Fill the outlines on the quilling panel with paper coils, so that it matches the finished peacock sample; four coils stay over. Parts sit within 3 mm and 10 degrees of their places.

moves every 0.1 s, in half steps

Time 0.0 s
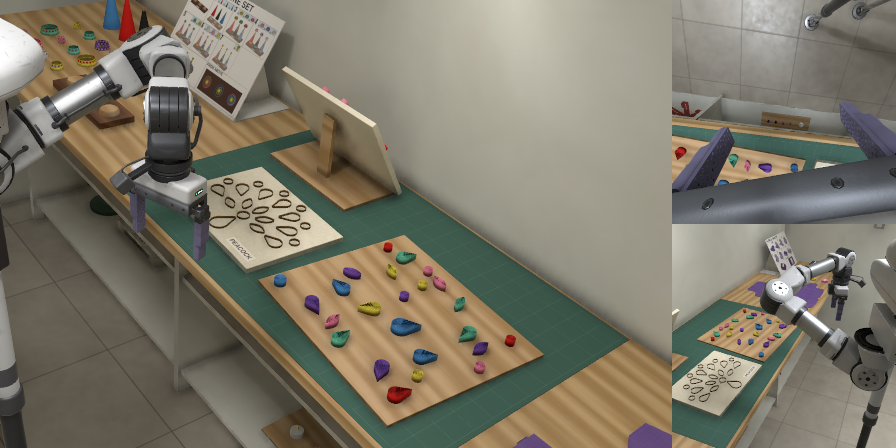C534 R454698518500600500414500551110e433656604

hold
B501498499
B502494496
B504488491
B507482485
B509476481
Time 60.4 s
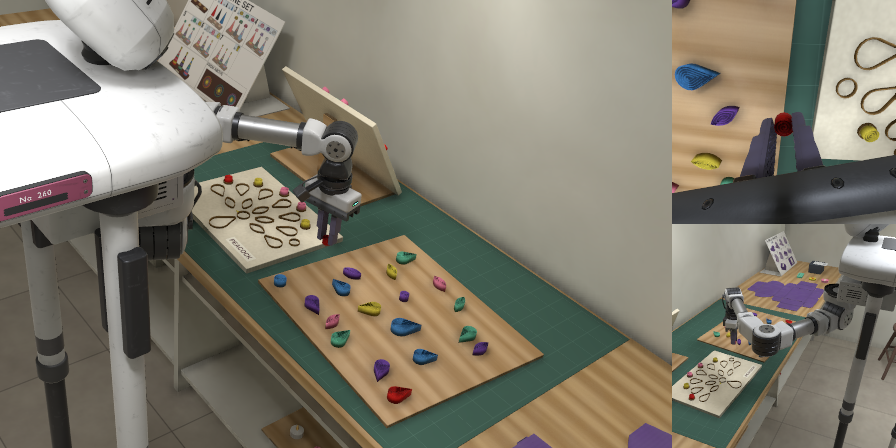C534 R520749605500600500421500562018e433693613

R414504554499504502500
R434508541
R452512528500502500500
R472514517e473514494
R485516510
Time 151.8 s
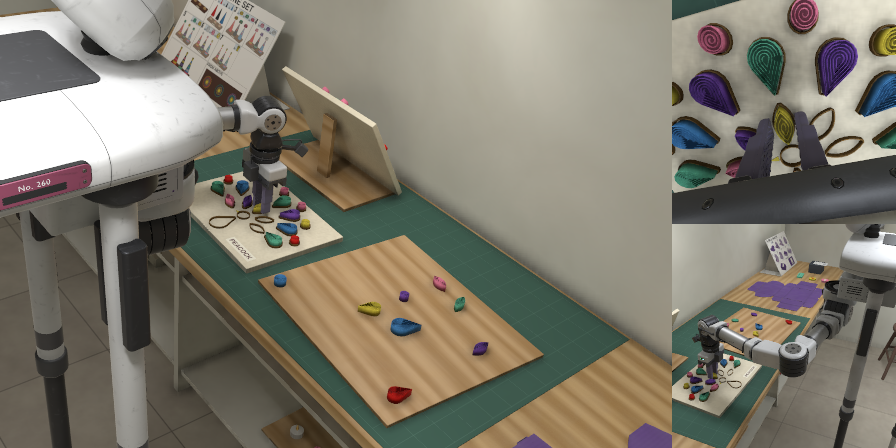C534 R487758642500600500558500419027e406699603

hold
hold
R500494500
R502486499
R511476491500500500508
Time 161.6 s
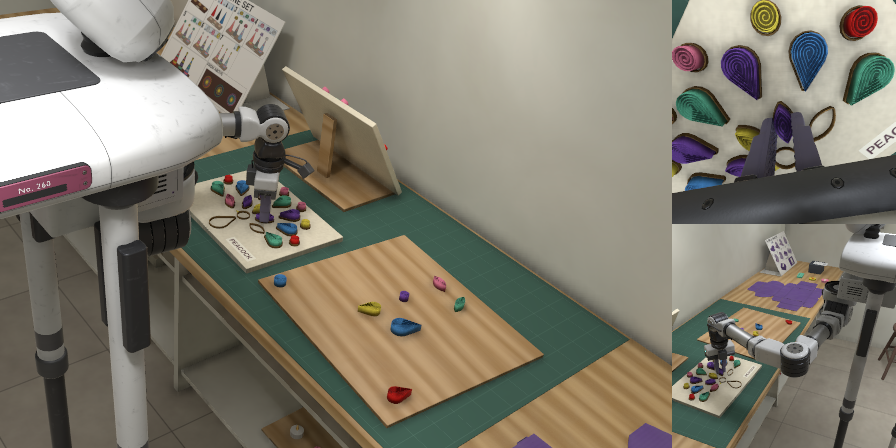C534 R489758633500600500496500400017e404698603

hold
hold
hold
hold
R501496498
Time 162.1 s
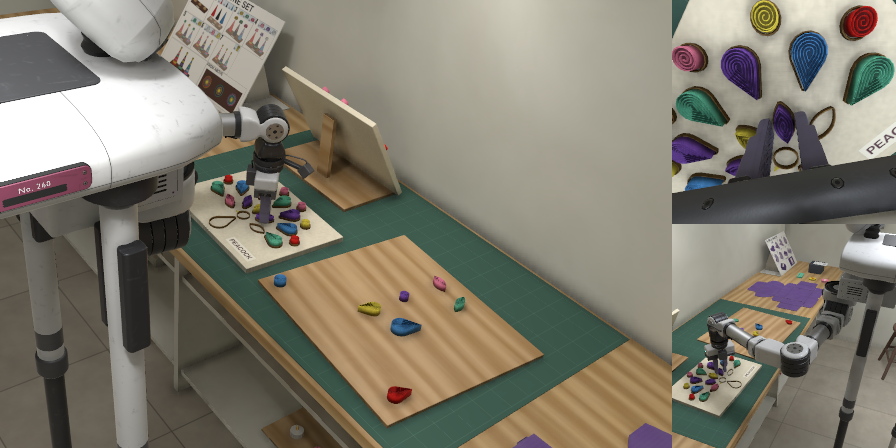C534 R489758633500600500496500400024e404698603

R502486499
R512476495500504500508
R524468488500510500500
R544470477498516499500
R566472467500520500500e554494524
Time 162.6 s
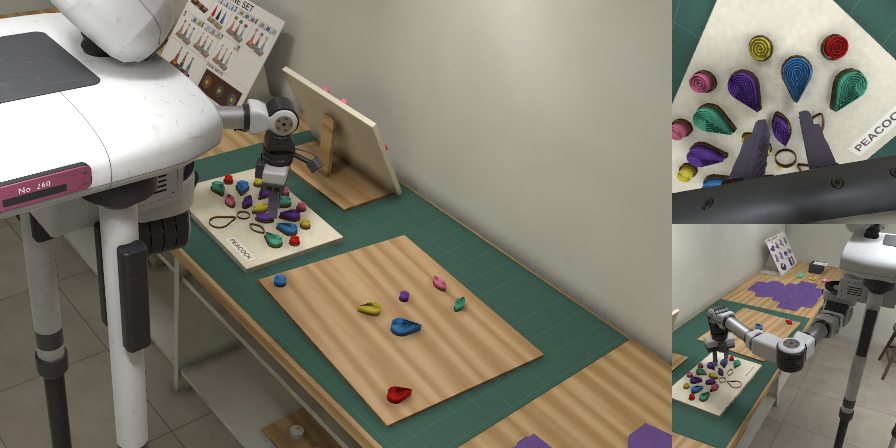C534 R496752630500600500488500401032e407695605

R587480458500524500500
R601488452500528500500
R607494447500530500500
R609496446500530500500
R611498446500530500500
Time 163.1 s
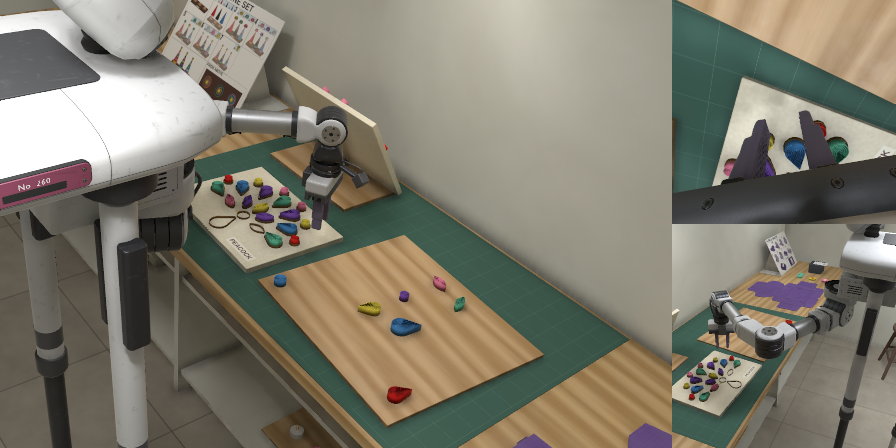C534 R522749617500600500464500407032e429694612

R611500446500530500500
R612500445500530500500
R612500445500530500500
R611500446501530498500e613508491
R609500446499530498500e611504484
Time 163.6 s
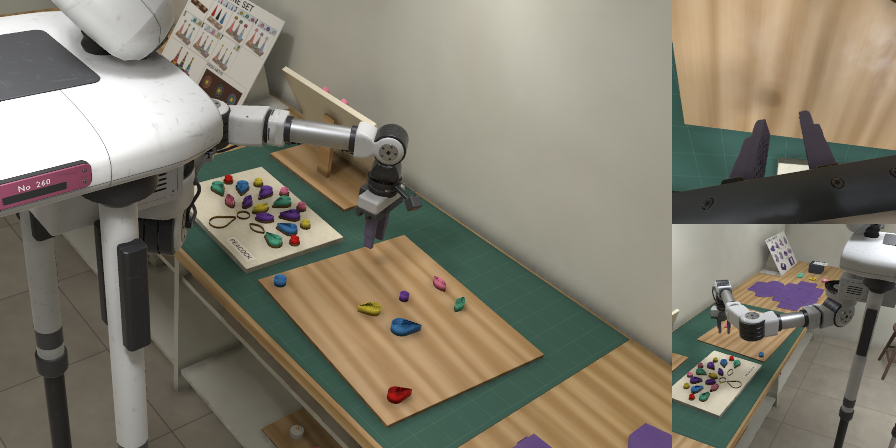C534 R550749604499600500440500420032e458693613

R609502446499530498500e609500477
R611502446501530498500e613500468
R604508449500528500500
R592512454500526500500
R573516465501524498500
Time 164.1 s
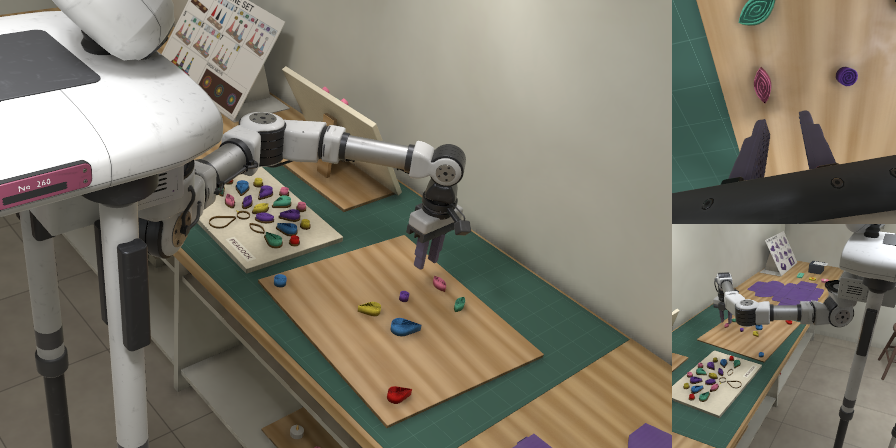C534 R577751591499600499422499437032e486693604

R553516474501522498500
R534518485501516498500
R519516491501510498500
R509512496
hold
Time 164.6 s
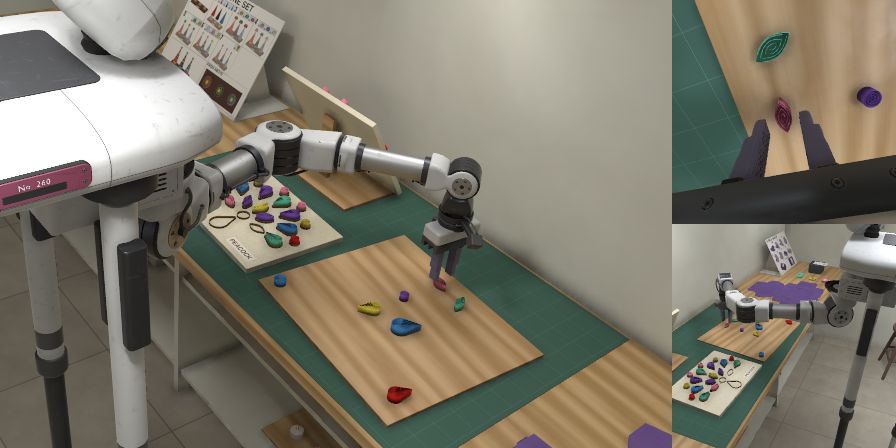C534 R583755588500600500416500446032e494695600

R500500500500500500500
hold
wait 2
R499510502
R499518502
R499522502
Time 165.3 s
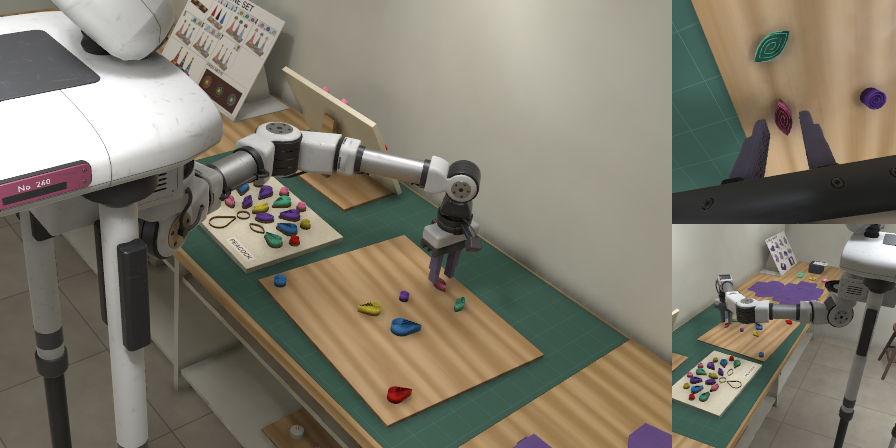C534 R583757588500600500416500446032e493696600

R502520501
R501516498
R501510498500500500482
R500506500
hold
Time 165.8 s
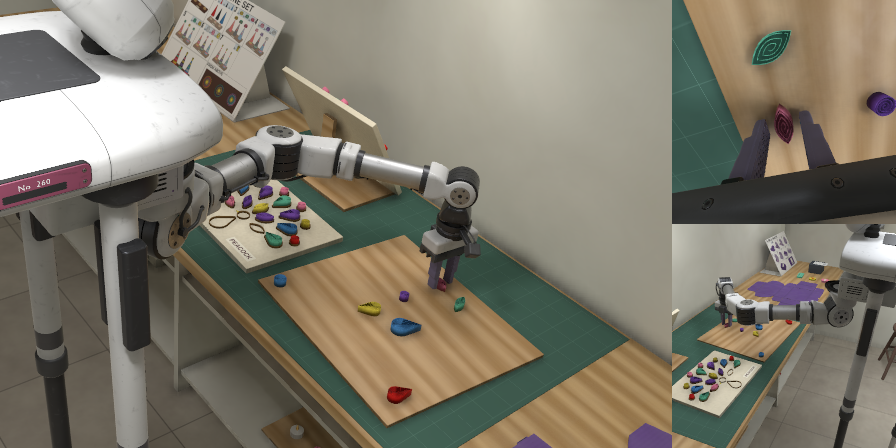C534 R583760588500600500416500446031e494697600

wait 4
R500500500500500500496
hold
hold
R500490500
R498478501
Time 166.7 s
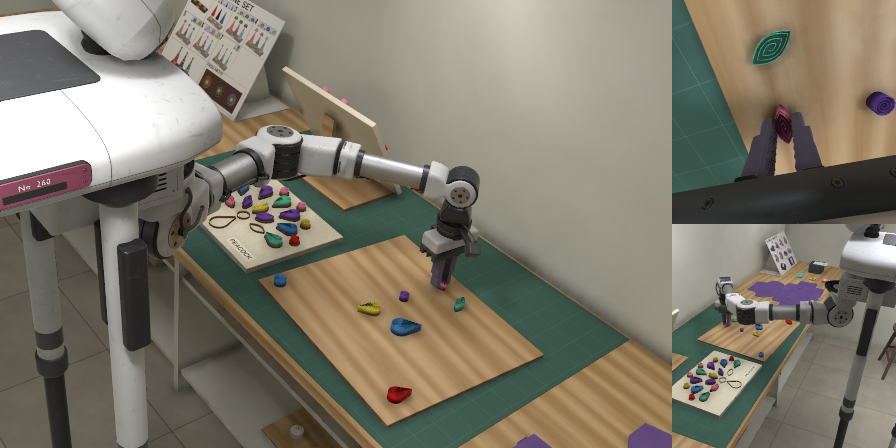C534 R583759588500600500416500446017e494697600

R488466505500498500500
R476462510
R453464518500496500500
R430470526500494500500
R407480536500492500500
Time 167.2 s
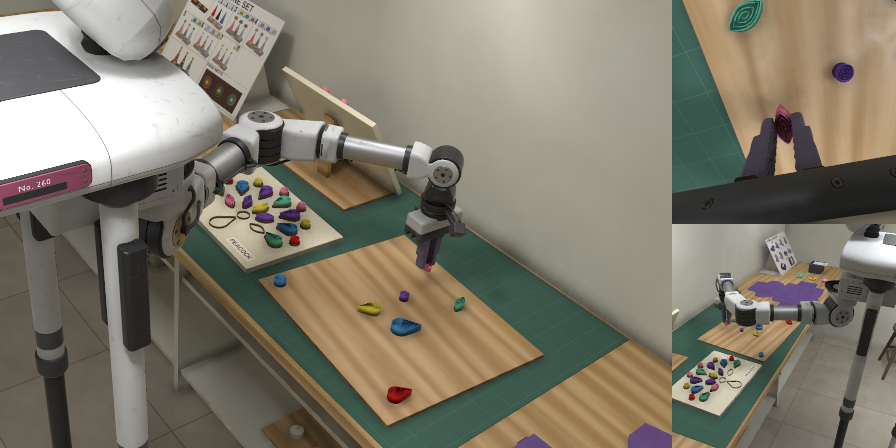C534 R572750592501600500418501443017e485693605

R392488542499490502500
R383496546499490502500
R381498545499490502500e384508527
R379500545499490502500
R381502545499490502500
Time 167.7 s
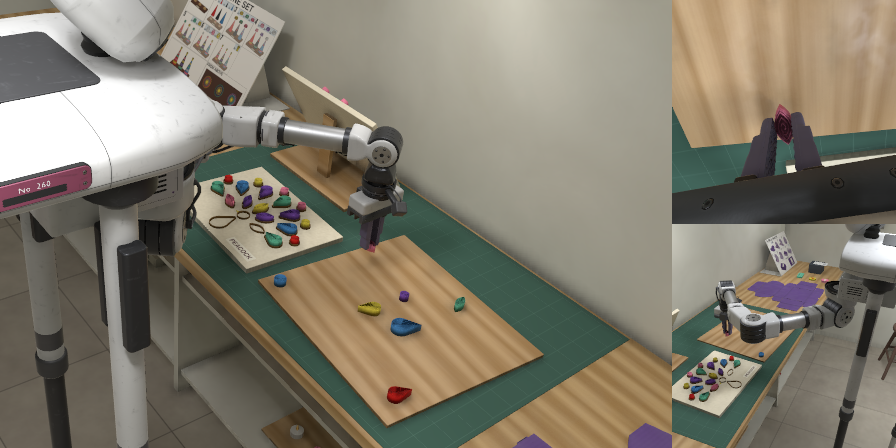C534 R542749603500600500423500436017e455693613

R381500545499490502500
R381500545499490502500
R381500545500490500500
R381502545500490500500
R382502543499490502500
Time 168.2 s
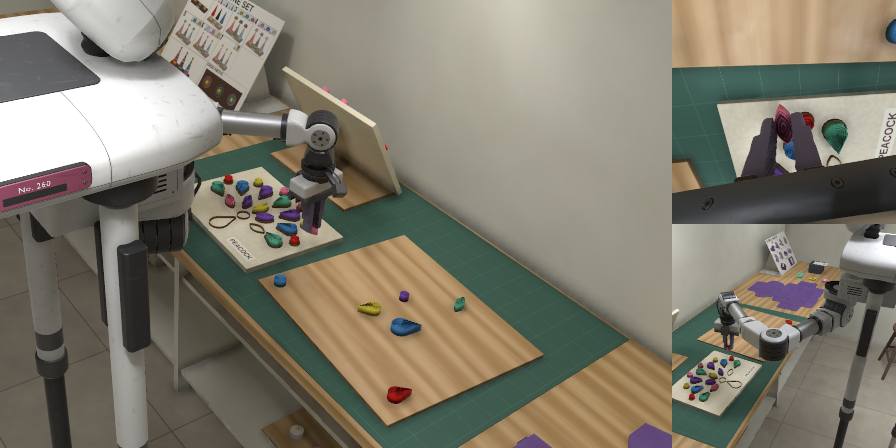C534 R512749614501600500429501429017e424693611

R384500544499490502500e396508464
R395502539499492502500e407508463
R411504535500492500500
R433510524499494502500
R453508520500494500500
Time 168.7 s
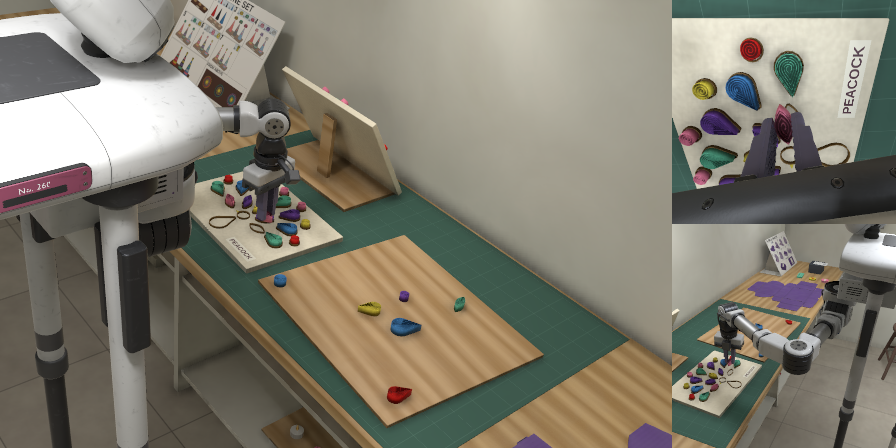C534 R489750622500600500434500425017e402695602

R472514511
R484516506500498500500
R493514502
R498512501
hold
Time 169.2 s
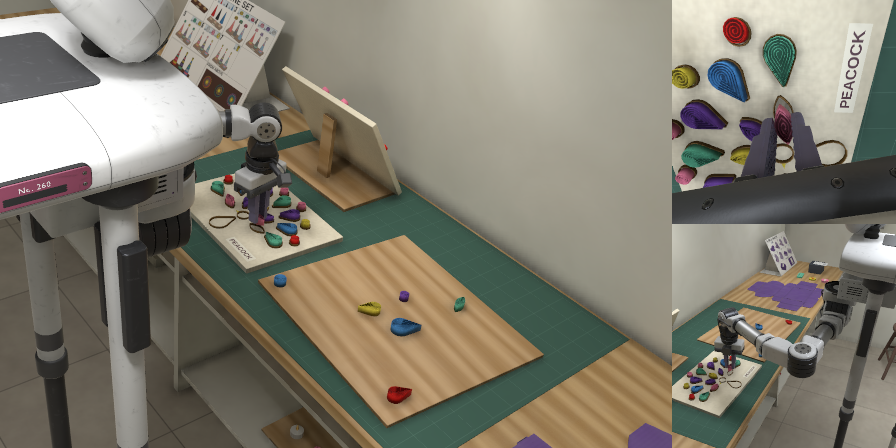C534 R486754624500600500435500424017e399696600

hold
hold
R500508500
R502514501
R502518501
R500518500
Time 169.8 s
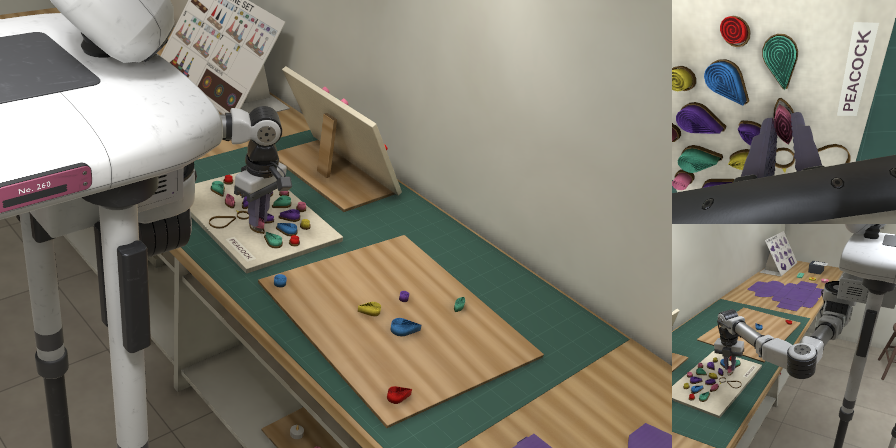C534 R486756624500600500435500424017e399697600

R500516500
R500512500
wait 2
R500502500
hold
R500502500500500500510
R500502500500500500507
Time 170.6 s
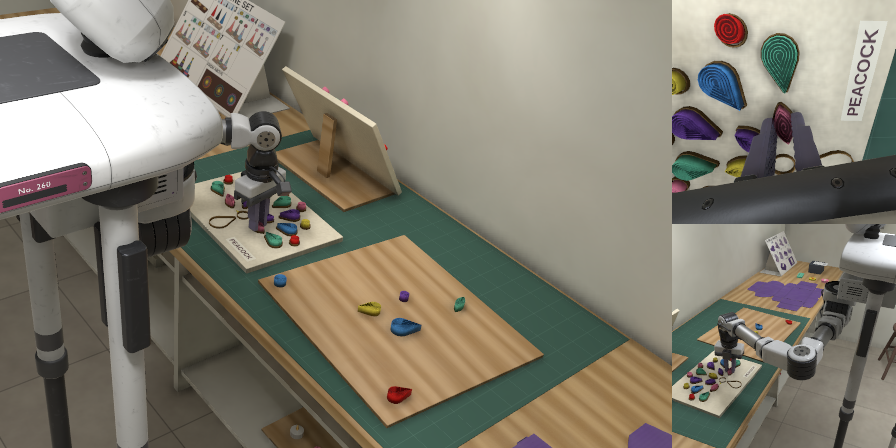C534 R486758624500600500435500424017e399698600

hold
hold
hold
hold
R500498500
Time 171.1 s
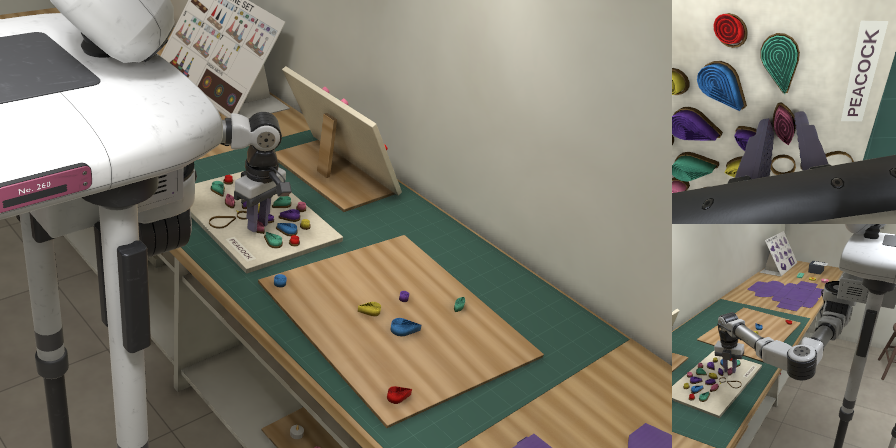C534 R486759624500600500435500424024e399698600

R501490498
R502480494500504500515
R505470483500512500500
R509466469500520500500
R517468449500530500500
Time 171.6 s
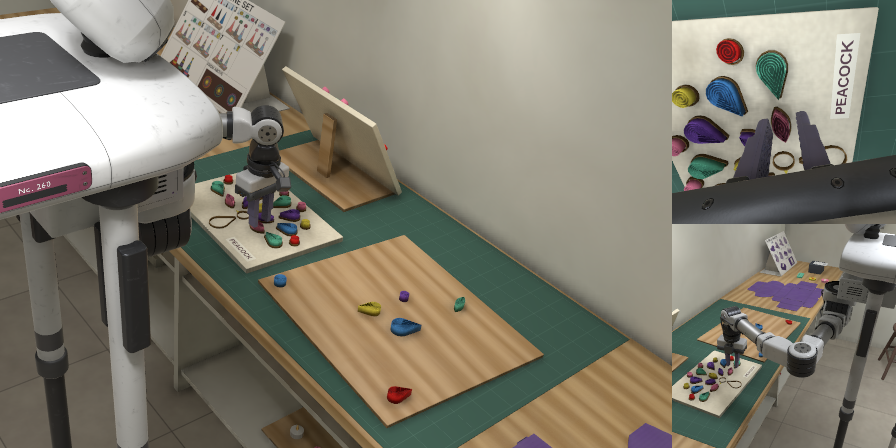C534 R487752619500600500428500430033e399696600

R522474431500538500500
R527482414500544500500e520496510
R529490404500548500500e523500513
R534500397500550500500e534502518
R533506399500550500500e544504521
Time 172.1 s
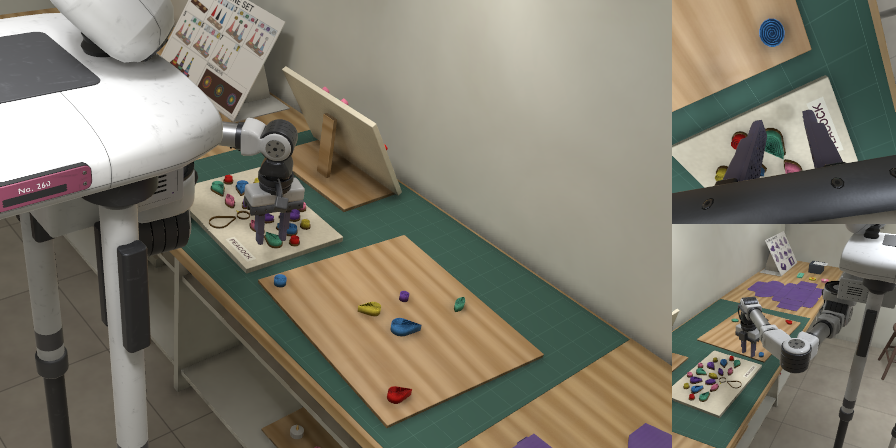C534 R495749596500600501406500465039e404694603

R528510408498548501500e546506521
R524512422498544501500e542506520
R519516441500536500500e537510515
R514516458500530500500
R509516476498520499500
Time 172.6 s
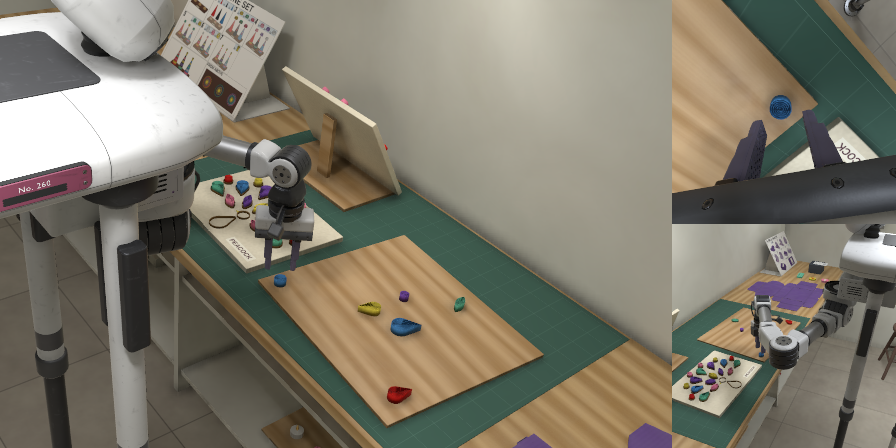C534 R500753580500600500400500498039e414696607

R503514488498512499500
R501508496
hold
R500500500500500500500
R500500500
R500502500
R500510500
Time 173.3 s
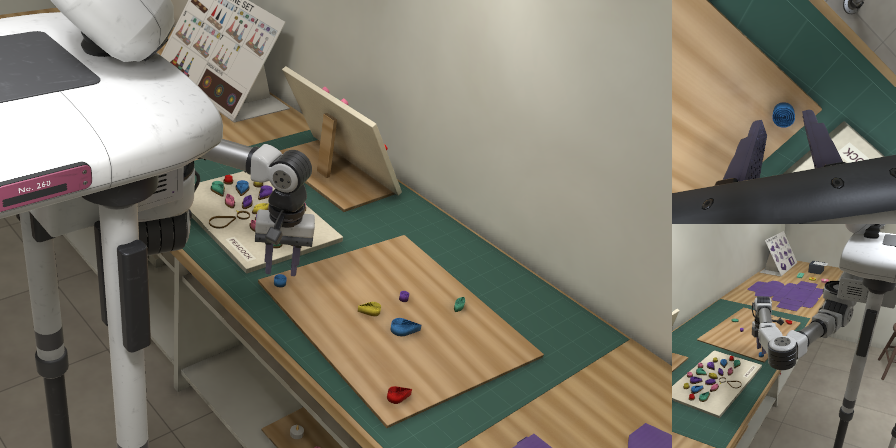C534 R500754579500600500400500501039e415697608

R500518500
R499520502
R501518502
R502514501
R500510500500500500482
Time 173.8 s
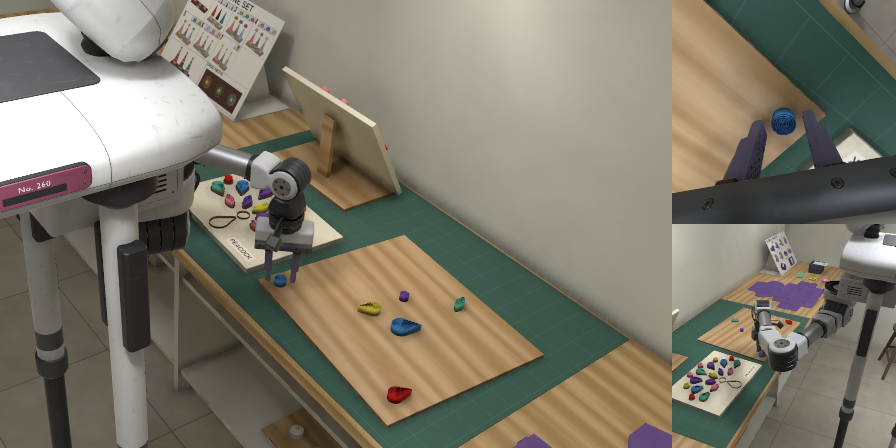C534 R500759579500600500400500501039e415699607

R500506500
hold
R500502500
hold
hold
R500500500500500500496
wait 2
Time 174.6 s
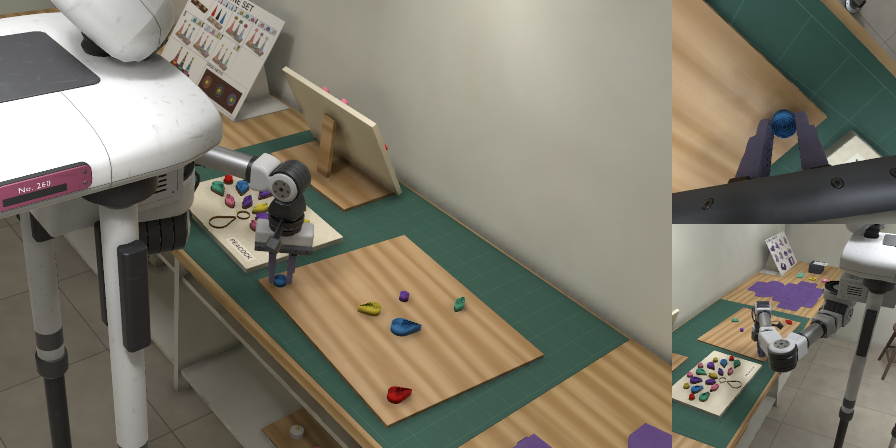C534 R500760579500600500400500501024e415699607

R500490500
R499478502
R495466511
R490464522500502500500
R484466543500504500500
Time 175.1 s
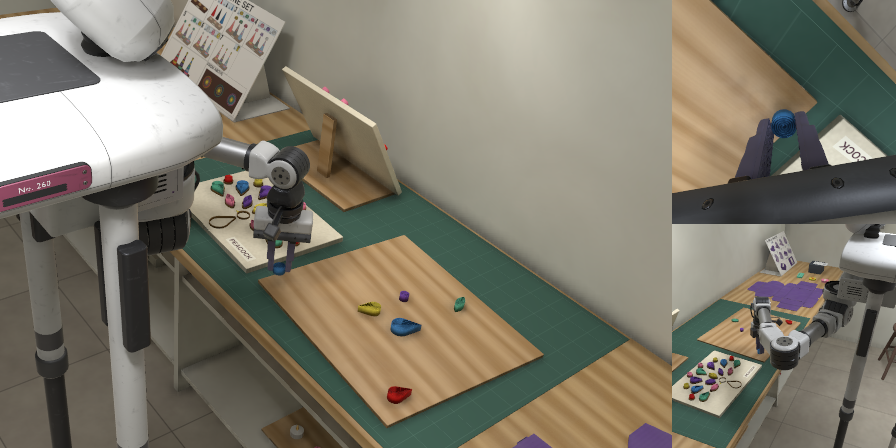C534 R499753582500600500400500502024e413696607

R476472564500506500500
R465480586500506500500e447496474
R458488602500506500500
R456494610500508500500
R456498610502508501500
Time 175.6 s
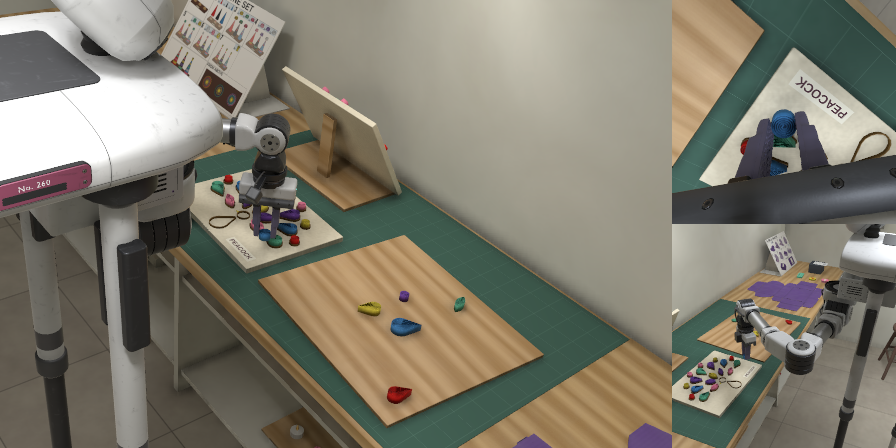C534 R489749606500600499400501508024e400694601

R457500608502508501500
R457502606502508501500
R460502597502506501500
R466504584502506501500
R474508563500506500500e497508497
